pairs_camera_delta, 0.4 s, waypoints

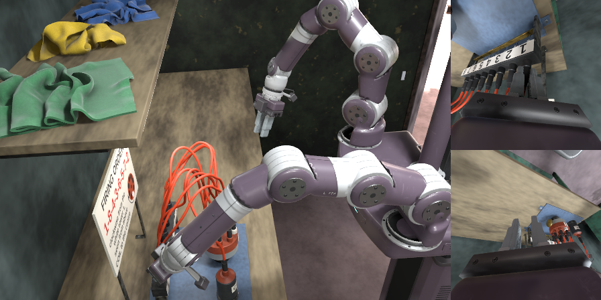R 124 -65 1353, -23 89 39, 59 45 -67, 24. L -173 318 1013, -40 48 78, -63 47 -61, 14. Base. Camera 1831, -6 -81 -58

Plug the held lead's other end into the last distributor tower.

R: position x=-6 y=+2 z=+0 rotation rx=+0.1 ry=+0.2 rz=-0.3 | L: position x=-1 y=+1 z=+1 rotation rx=+0.2 ry=+0.3 rz=-0.4 grip=-13 | base forward=+0 left=+0 turn_left=+0.0
